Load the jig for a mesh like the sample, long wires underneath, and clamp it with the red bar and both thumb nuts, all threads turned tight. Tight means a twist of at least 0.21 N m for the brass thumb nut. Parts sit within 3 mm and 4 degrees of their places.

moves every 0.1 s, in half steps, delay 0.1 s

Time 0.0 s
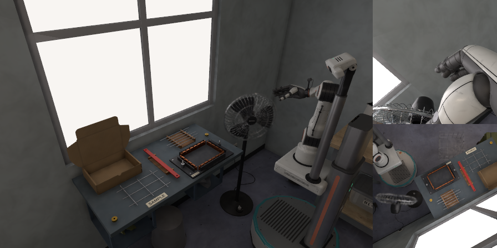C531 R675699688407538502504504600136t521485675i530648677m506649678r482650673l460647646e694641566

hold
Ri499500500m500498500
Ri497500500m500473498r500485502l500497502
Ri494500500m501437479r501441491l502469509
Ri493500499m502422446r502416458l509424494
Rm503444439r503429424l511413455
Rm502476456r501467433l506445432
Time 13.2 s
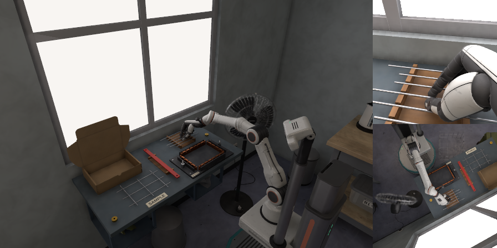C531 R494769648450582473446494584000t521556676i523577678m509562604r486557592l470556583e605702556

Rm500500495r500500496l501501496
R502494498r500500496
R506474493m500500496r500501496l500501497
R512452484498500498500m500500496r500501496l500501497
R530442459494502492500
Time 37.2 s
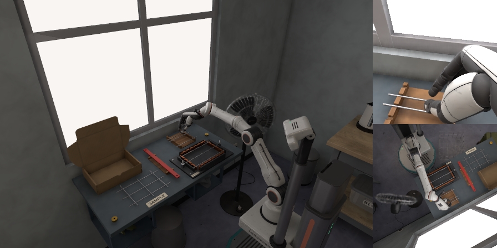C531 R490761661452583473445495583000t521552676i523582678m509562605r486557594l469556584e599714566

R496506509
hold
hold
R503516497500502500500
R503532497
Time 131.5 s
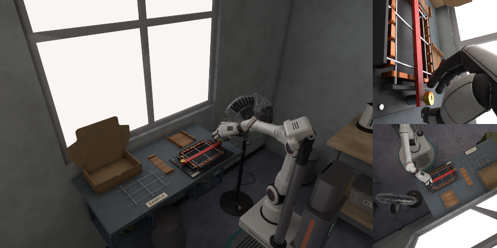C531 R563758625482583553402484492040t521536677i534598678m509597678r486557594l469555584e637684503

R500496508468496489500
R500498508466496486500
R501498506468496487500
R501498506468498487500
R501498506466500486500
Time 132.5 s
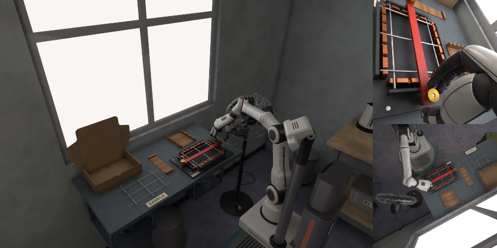C531 R563759626501600501400501492040t521536677i534598678m509597678r486557594l469555584e627687535

R467496484
R472498469
R469498466t501504499
R456498478t502507499
R453500500t500509498
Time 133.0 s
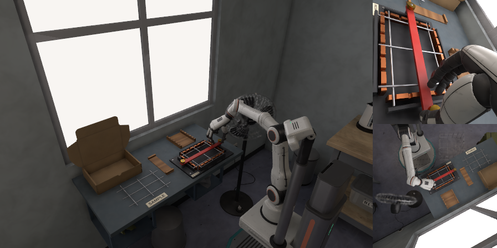C531 R555758621502600500400502492047t523529678i534598678m509597678r486557594l469555584e626687533

R460498522t498510498
R481498539t496507498
R506500544
R528500533t499498501
R543500518t499494502
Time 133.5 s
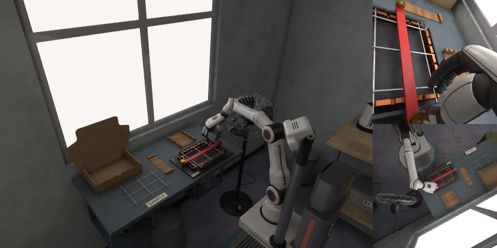C531 R551758629501600500400501492032t521544674i534598678m509597678r486557594l469555584e622690541

R548500496t500491502
R545500473t502487503
R526500457t507485503
R499498451t511492502
R474498459t509499501
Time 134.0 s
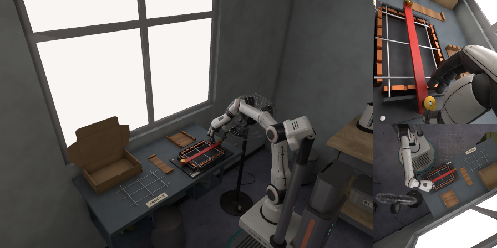C531 R558759623501600501400501492048t520528678i534598678m509597678r486557594l469555584e626687534

R456498476t506504500
R455498500t502505499
R464500523t500506499
R483500537t497505499
R504500544t493504499
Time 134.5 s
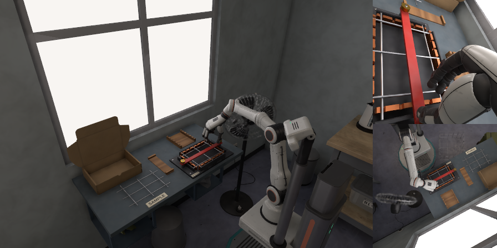C531 R548758624502600500400502492040t529536677i534598678m509597678r486557594l469555584e622689538

R529500537t491501500
R547500519t491496500
R554500498t494491502
R546500476t499486503
R528500459t504485503
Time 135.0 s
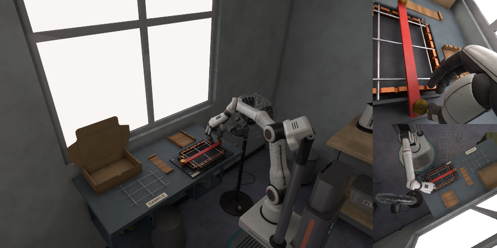C531 R557758628501600501400501492037t511539675i534598678m509597678r486557594l469555584e625689538

R501500451t510490502
R476498460t510498501
R458498476t509504500
R455498498t506508499
R460500522t502511499
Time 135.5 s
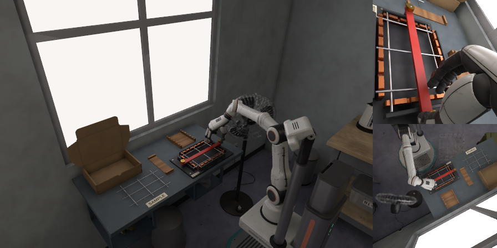C531 R551758621501600500400501492049t527527678i534598678m509597678r486557594l469555584e624687534

R482500537t498510499
R507500543t493507499
R529498535t492503499i500499500
R547500521t492498500
R551500499t493492502
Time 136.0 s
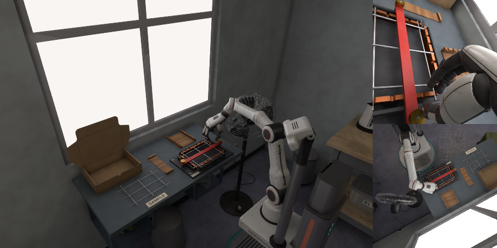C531 R552758629501600500400501492027t521549674i534597678m509597678r486557594l469555584e623690541

R546500476t497486503
R541502470t503483504
R543506481t510485503
R534506493t511493502
Rt504501500
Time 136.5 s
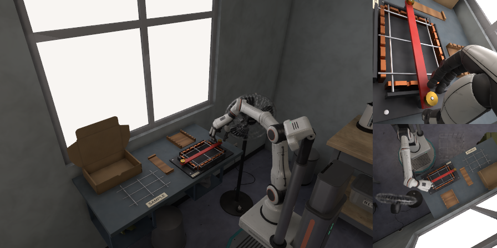C531 R563759626501600501400501492045t520531677i534597678m509597678r486557594l469555584e627688535

Rt501504499
Rt499505499
hold
R492498498
R477496495500500502500t500501500
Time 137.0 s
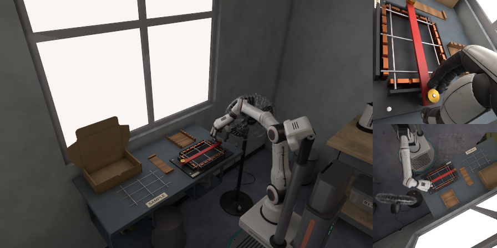C531 R563759626501600500400501492041t521535677i534597678m509597678r486557594l469555584e627688536

R471496485
R472498469
R469498466
R458498478t502507499
R455498500t500509499
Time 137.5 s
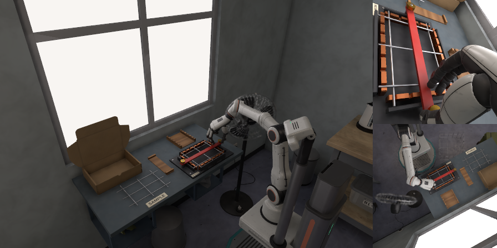C531 R554759620501600500400501492046t524530677i534597678m509597678r486557594l469555584e626687533

R460500522t498509499
R482500537t496506499
R506500544t495502499
R529498535t498498500
R545498518t498494501
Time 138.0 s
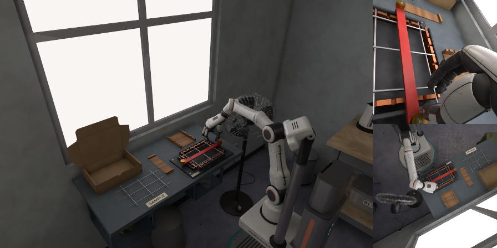C531 R551759629500600500400500492032t520544675i534597678m509597678r486557594l469555584e622690541

R548498496t500492502
R545500473t503488502
R526500457t507487503
R499500451498500500500t512492502
R474500459t510499501
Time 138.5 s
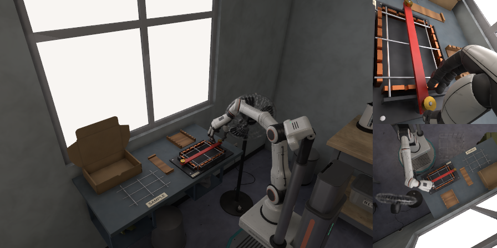C531 R558759623500600500400500492047t519528677i534597678m509597678r486557594l469555584e626687534

R458500478t507503500
R455498500t503505499
R464498523t499506499
R484498535t497505499
R507500543t493504499
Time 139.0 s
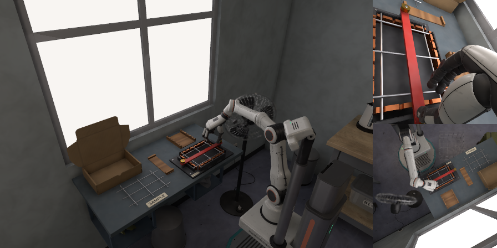C531 R548759624501600499400501492040t529536677i534597678m509597678r486557594l469555584e622689538

R529500535t492501500
R547500521t492497501
R551500499t493490502
R548500476t498485503
R544502469t503482504
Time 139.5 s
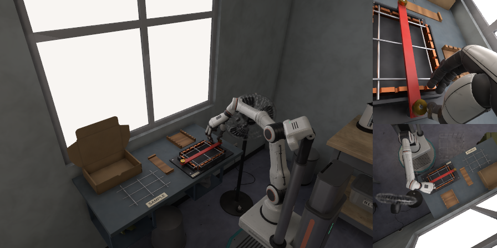C531 R557758628500600501400500491032t510543674i534597678m509597678r486557594l469555584e625689538

R543506481t510485503
R532506495t509494501
R518502502t504502500
Rt501506499
hold
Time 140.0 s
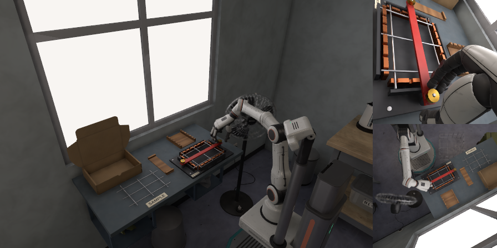C531 R564760626500600500400500492044t522532677i534597678m509597678r486557594l469555584e627688536

hold
R487498495t500502500
R476496487
R477496464
R477498446
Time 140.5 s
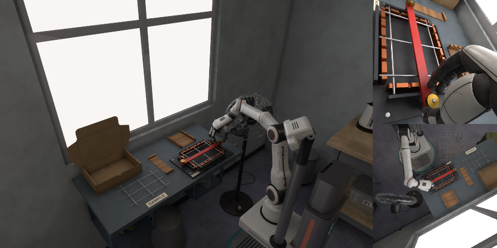C531 R560760623500600500400500492040t521536677i534597678m509597678r486557594l469555584e627687534

R455496455
R434498485
R435500524
R454500551
R491498566
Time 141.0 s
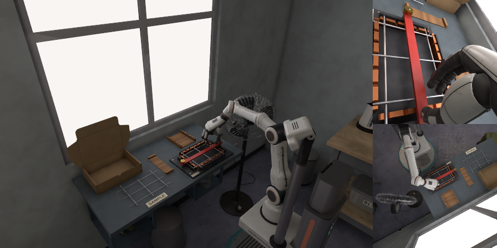C531 R546759620501600500400501491040t521536677i534597678m509597678r486557594l469555584e624687534

R526498565
R554498535
R562500496
R554498471
R541498464t505496501
